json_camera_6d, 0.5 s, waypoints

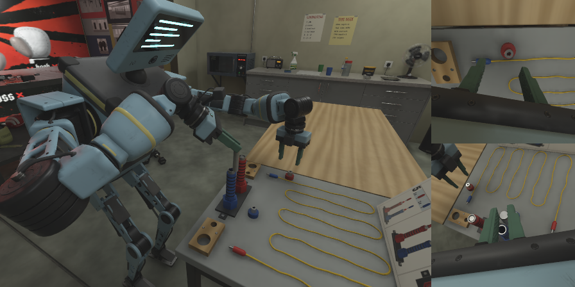R 55 6 562, 76 57 33, 5 45 -89, 15. L 284 59 793, 3 88 47, 75 29 -59, 56. Base. Camera 497, 1 -89 -45
{"right": {"position": [0.055, 0.006, 0.562], "rotation": [0.653, -0.690, -0.311, 0.051, 0.450, -0.892], "gripper": 0.015}, "left": {"position": [0.284, 0.059, 0.793], "rotation": [0.659, -0.366, 0.657, 0.752, 0.290, -0.593], "gripper": 0.056}, "base": [0.000, 0.000, 0.000]}

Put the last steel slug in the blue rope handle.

{"right": {"position": [0.055, 0.006, 0.562], "rotation": [0.653, -0.691, -0.311, 0.051, 0.450, -0.891], "gripper": 0.000}, "left": {"position": [0.291, 0.079, 0.806], "rotation": [0.611, -0.367, 0.701, 0.791, 0.291, -0.537], "gripper": 0.056}, "base": [0.000, 0.000, 0.000]}
